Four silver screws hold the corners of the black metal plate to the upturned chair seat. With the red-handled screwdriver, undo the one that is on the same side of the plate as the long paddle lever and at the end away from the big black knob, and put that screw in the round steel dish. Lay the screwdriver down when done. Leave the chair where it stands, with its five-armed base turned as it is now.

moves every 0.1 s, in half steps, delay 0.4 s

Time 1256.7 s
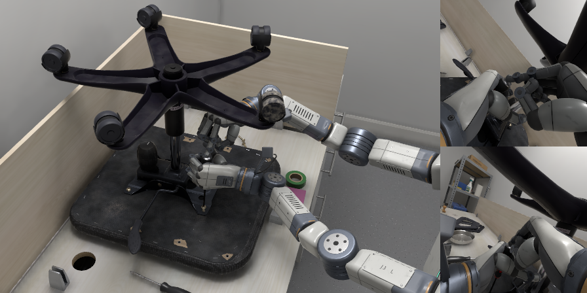C539 R500696482456570443432433470000t521544580i517549625m506544574r490540566l478539560e595701501 L489704494439495579578509562022t515501624i522461572m505465570r490461606l474448607e569704415

Lt500502500i498503500
Lt500499500m500500499
Lm500499500
Ri499505501 Lt500498500
Lt500501500
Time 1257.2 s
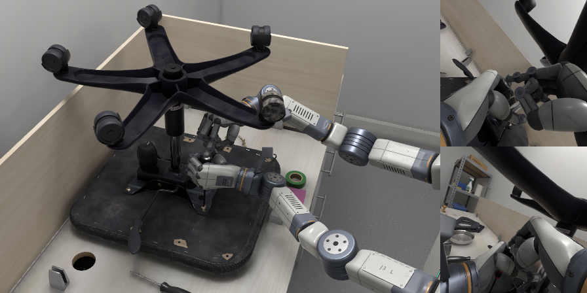C539 R500696482456570443432433470000t521544580i517550625m506544574r490540566l478539560e595701501 L489704494439495579578509562021t515501624i521464574m505466575r490461606l474448607e569704415

Lt500501500
hold
L501502502500508500500t500499500
R500502500 L509500506500526500500
L515500506500544500500e448510419
L523500506500562500500t500501500
L527500507500568500500t500501500
L522500501500554500500t500501500
